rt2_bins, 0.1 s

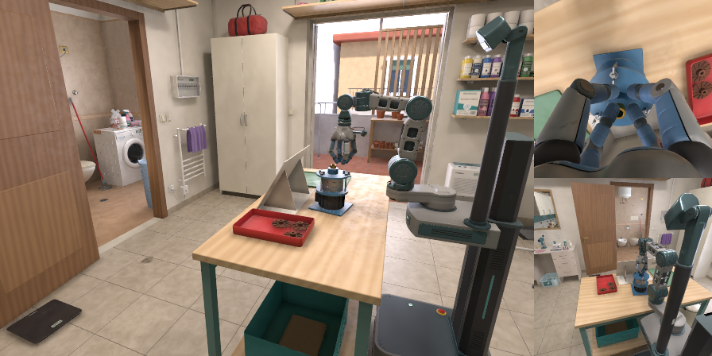R 479 58 255, 0 0 -100, 90 43 0, 23, tips 0 -21 158, 21 0 158, 0 21 157, -21 0 158. Base. Camera 291 1434 585, 36 -88 -29, -93 -38 -1

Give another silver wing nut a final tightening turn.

0 126 127 128 127 128 160 219 128 128 128 128 128 128 128 128 128 128 128 128 128 128 128
